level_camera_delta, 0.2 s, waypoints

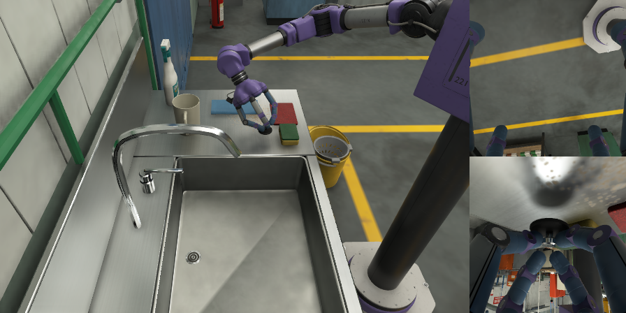R 126 764 1006, 52 73 -43, 85 -46 24, 19, tips 0 -22 178, 24 3 178, 0 17 175, -17 0 174. L 608 482 228, 0 100 0, -58 0 82, 195, tips 0 110 179, 110 0 179, 0 -110 179, -110 0 179. Camera 1674, 1 68 73, 100 -1 0

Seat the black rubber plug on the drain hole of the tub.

R490482485490507500485t500504498i493495497m500501500r499500500 L500500500
